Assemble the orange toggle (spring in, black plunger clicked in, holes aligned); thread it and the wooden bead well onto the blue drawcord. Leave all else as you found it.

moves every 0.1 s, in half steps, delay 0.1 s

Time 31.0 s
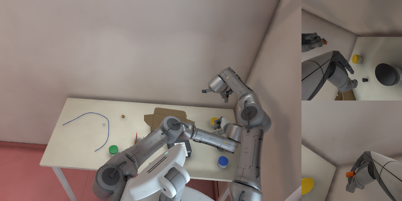C547 R620761504545588484537498593004t517537622i519566624m507548572r489545564e606689407 L600791468453586522464504407011t515469634i517432635m507453580r489456571e527729422

Rt498504498 Le507504493
Rt498504498
Rt498504499
Rt498504499 L496498497
Rt498504499
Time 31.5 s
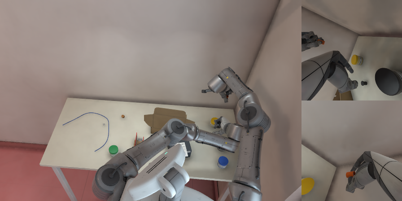C547 R619761504545588484537498593004t517537622i519566624m507548572r489545564e606689407 L601793470454586521466505406015t515472634i516428635m507453580r489456572e529729420

Rt498504499 L492506501
Rt498504499 L485520503
Rt498504499 L475536506
Rt498504499 L468548509
Rt498504499 L468550509
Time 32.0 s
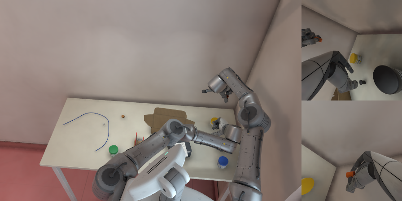C547 R619761504545588484537498593004t517537622i519566624m507548572r489545564e606689407 L599798471454586521466505406015t515472634i516428635m507453580r489456572e527732421

Rt498504499 L473540505
Rt498504499 L479530502
Rt498504499 L484520501
Rt498504499 L489512502
Rt498504498 L494504501
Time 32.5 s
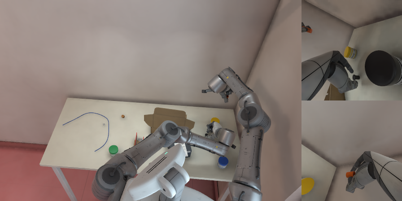C547 R619761504545588484537498593004t517537623i519566624m507548572r489545564e606689407 L593808472454586521466505406015t515472634i516428635m507453580r489456572e522738423

Rt498504498
Rt498504499
Rt498504499
Rt498504499
Rt498504499
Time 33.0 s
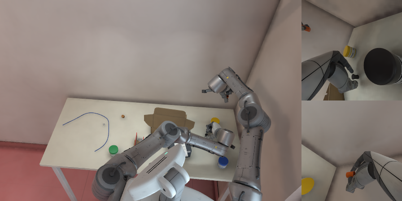C547 R619761504545588484537498593004t517537622i519566624m507548572r489545564e606689407 L593809473454586521466505406015t515472634i516428635m507453580r489456572e522738423

Rt498504499 L494496499
Rt498504499
Rt498504499
Rt498504499
Rt498504499 L496498497
Rt498504499 Lt500498500i500501500
Rt498504499 L498498498t501494500i500505500
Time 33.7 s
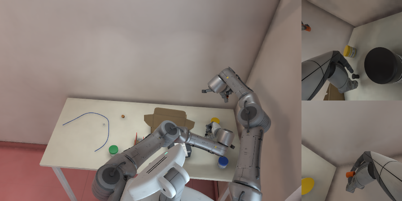C547 R619761504545588484537498593004t517537623i519566624m507548572r489545564e606689407 L592809473454586521466505406015t515472634i516428635m507453580r489456572e521738424

Rt498504499 L500496498
Rt498504498 Li500505500
Rt498504498 Lt501496500i501505500
Rt498504499 L496498497i501505500
Rt498504499 Lt500499500i500501500
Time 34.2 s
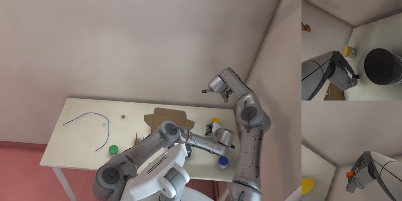C547 R619761504545588484537498593004t517537622i519566624m507548572r489545564e606689407 L593808473454586521466505406005t516465634i517434636m507453580r489456572e522738423

Rt498504499 Lt500497499i500504499m500500499r500500499
Rt499504499 Li500504498m500500497r500500497
Rt499504499 Lt501495499i501506499m500500496
Rt499504499r500500501 Li501505499r500500497
R494496497t499503499m500500501 L498496498m500500497r500500497e507496495
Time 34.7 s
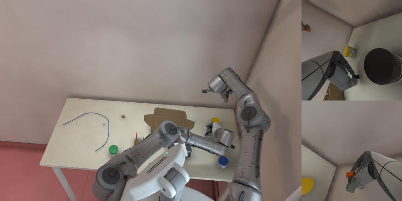C547 R619761504545588484537498593004t517537622i519566624m507548572r489545564e606689407 L593808473454586521466505406004t516465634i517436636m507453577r489456569e522738423

R484492497500498500500t499503499 L499488496r500499497
R468484496500494500500t499503499 L499478492m500500498
R446476495500488500500t499503499 L498470486500502500500
R430468494500484500500t499503499 L501464474500506500500
R420464492500480500500t499503499r500500501 L507454448500512500500
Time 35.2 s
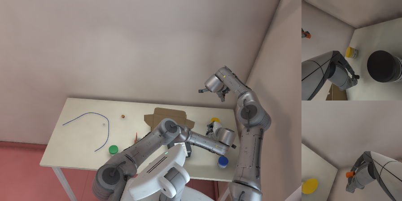C547 R612758503546588487531498595004t517537622i519566624m507548573r489545564e605686406 L593804471455586522465505406004t516465634i517436636m507453574r489455566e521735425

R415466489500478500500t499503499m500500501 L509446424500518500500e491464517
R413468487500476500500t499503499 L510448406498522500500e493464515
R413470485500474500500t499503499 L508452398498526500500e494466513
R414476481500472500500t499503499 L501456391498530502500
R414480479500470500500t499503499e487474494 L493458391500534502500
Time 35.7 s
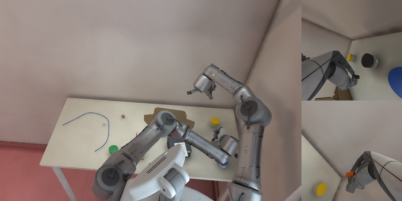C547 R590750501548588497510497599004t517537622i519566624m507548573r489545565e602676404 L596792449460587530448506415004t516465634i517436636m507453574r489455566e518727429

R421488476500470502500t499503499e493478493 L487460390500536502500
R430494473498470502500t499503499 L482460393498536500500
R444500472498472502500t499504499 L481464401498534502500
R458504474500478500500t499504499 L483470414498530502500
R473506481500484500500t499503499 L486480439498522502500
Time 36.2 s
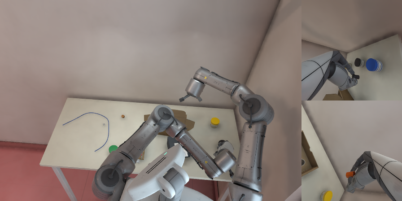C547 R572748495547588510484498599004t517537622i519566624m507548574r489545565e601669401 L594782423472587541424506436004t516465634i517436636m507453574r489455566e515720432

R482504487500490502500t499503499 L490486462500514502500e495488503
R491502492500494502500t499503499 L495494483e498490502
Rt499503499
R498498498t499503499 L498500498
Rt499504499
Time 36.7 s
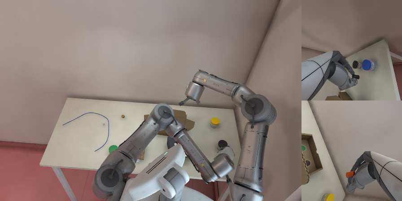C547 R569749493546588513477498597004t517537622i519566624m507548574r489545565e602668400 L593780417475586543418505443004t516465634i517436636m507453574r489455566e515718432

Rt499504499
Rt499503499
R496498497t499503499
Rt499503499 L500500498
Rt499503499
Rt499504499
Rt499504499
Rt499503499
Rt499503499 B500502502
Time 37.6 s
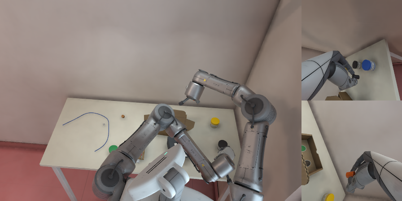C547 R569749493546588513477498597004t517537622i519566624m507548574r489545565e602668400 L593780416475586543418505442004t516465634i517436636m507453574r489455566e515718432

Rt499503499 B501509506
Rt499503499 B502519512
Rt499504499 B502530519
Rt499504499 L489496502498500498500 B502540526
Rt499503499 B503549531
